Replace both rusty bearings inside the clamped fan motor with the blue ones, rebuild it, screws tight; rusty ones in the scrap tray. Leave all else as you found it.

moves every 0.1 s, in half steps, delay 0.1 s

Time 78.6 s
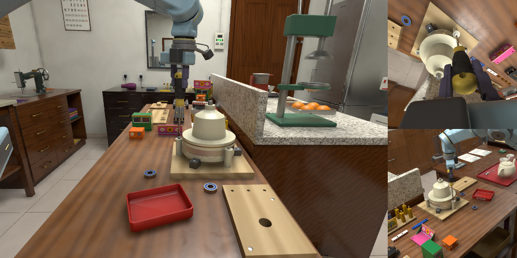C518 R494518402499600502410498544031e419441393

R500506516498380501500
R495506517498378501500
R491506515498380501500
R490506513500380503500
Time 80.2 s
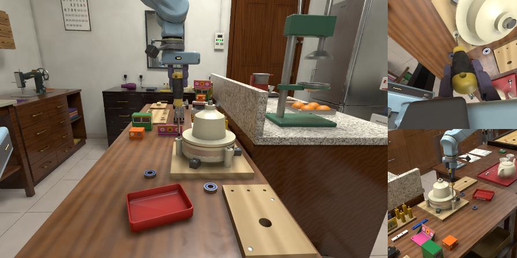C518 R486518405503600501600497494031e426428363

R506508482498392501500
R509508482498392501500
R511508486498392501500
R511508488498394501500
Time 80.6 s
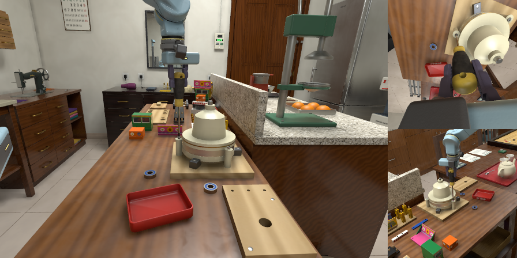C518 R488518402502600502574497567031e431429355

R512504490498406501500
R508494494498446501500
R503486497
R499486498
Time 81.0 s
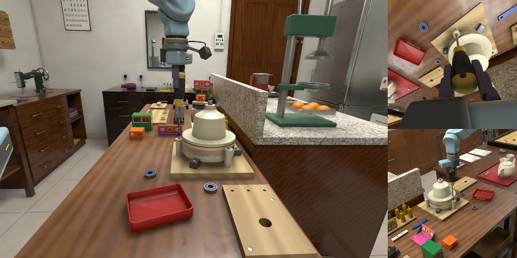C518 R490517400501600503529497596031e434430351

hold
hold
hold
hold
R500488500
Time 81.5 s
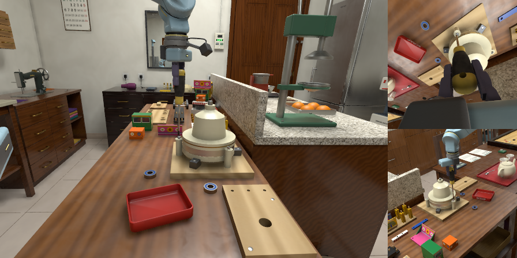C518 R489516400501600502529498596031e433430351

R500478503502506499500
R498474517502538499500
R497476534501574502500
R498480542501594502500
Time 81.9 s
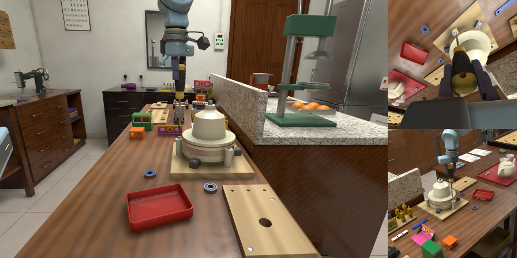C518 R489512402501600503547497588031e431429352

R498482542503604500500
R503486542503608500500
R507490541503608500500
R510492538504608502500
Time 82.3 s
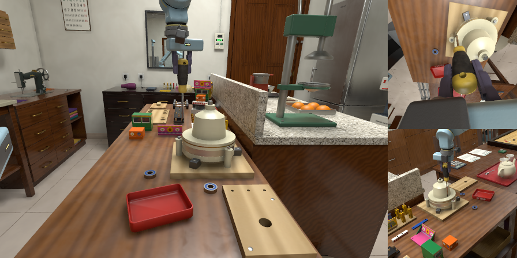C518 R490508413503600504598496521031e428429364

R512492537504612502500
R518494535504612502500
R522496534504612502500
R527496530507612502500
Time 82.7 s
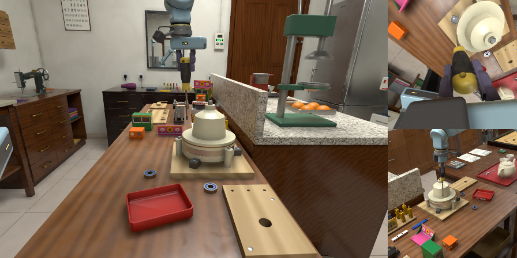C518 R493507419504600504587498451031e427432371

R528496529508614504500
R529498523507612505500
R534500519507610505500
R535502515508612504500
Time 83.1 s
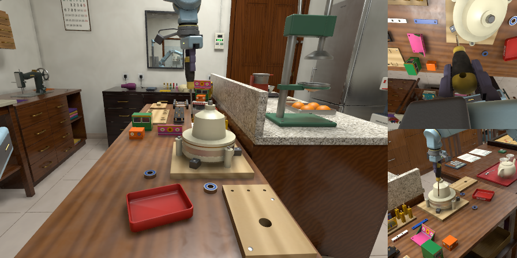C518 R499506425506600506521504402031e427437379

R537502511508612504500
R533502506509610505500
R537504501509614505500
R537506498509614505500
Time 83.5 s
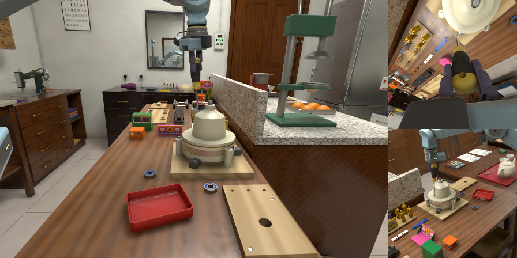C518 R507507427508599507433510426031e431447387

R536508497511612507500
R535510492512612506500
R534512488512612506500
R533514486513612507500
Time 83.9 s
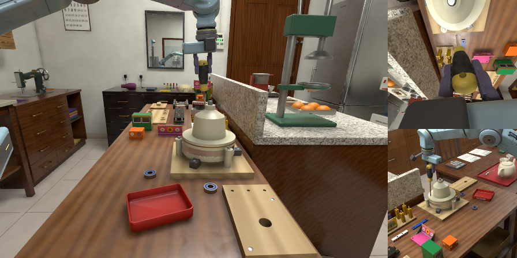C518 R515509425510599508400509502031e435455390

R531516485512610508500
R532520482511604507500
R531524485511596507500
R521526491508562504500
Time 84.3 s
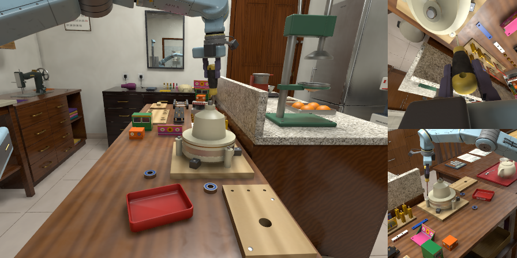C518 R521513422511599509425502566031e438460391

R510524497503522500500
R501514502
R500506500500500500500
hold
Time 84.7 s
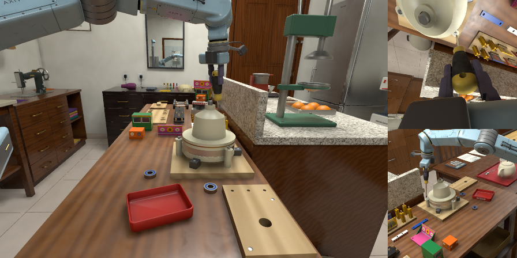C518 R523517422511599509438500579031e440464391

hold
R502512499
R503524497
R503520497
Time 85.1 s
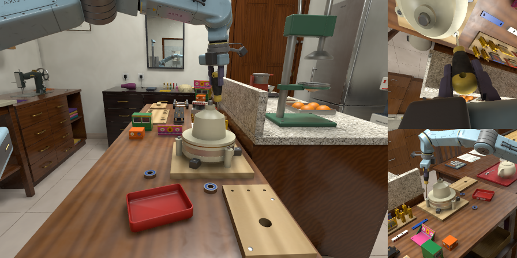C518 R523519421511599509438500579031e440465392

hold
hold
R505506506495454497500
R509506514488408492500
